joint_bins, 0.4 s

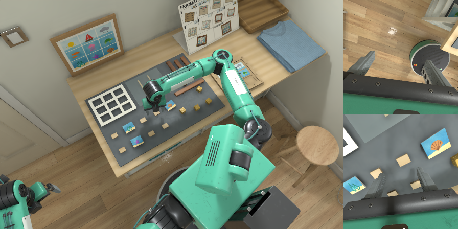R joints 84 30 -85 111 86 -94 108, 509 -76 71, 0 -1 -100, -46 -89 1, 69. L joints 6 103 12 109 109 -102 22, 423 522 266, 0 0 -100, 0 -100 0, 110. Torso joints 553. Base. Camera 75 247 1188, 29 -30 -91, -67 -74 3

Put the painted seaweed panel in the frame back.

130 78 125 84 127 129 91 159 128 128 128 129 128 128 128 255 129 128 128 128
